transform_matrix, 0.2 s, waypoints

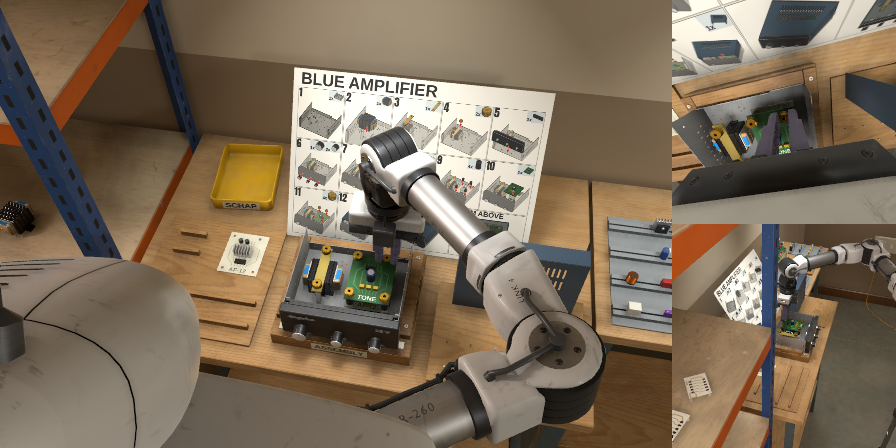R 718 -93 89, 0 0 -100, 1 -100 0, 13. Base. Camera 75 -190 961, 61 17 -77, 21 -98 -4
matrix: 1.000 0.006 0.003 0.718 0.006 -1.000 0.004 -0.093 0.003 -0.004 -1.000 0.089; gripper: 0.013
base: 0.000 0.000 0.000

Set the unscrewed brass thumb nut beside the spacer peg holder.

matrix: 0.930 0.367 0.002 0.718 0.367 -0.930 0.005 -0.093 0.003 -0.004 -1.000 0.091; gripper: 0.006
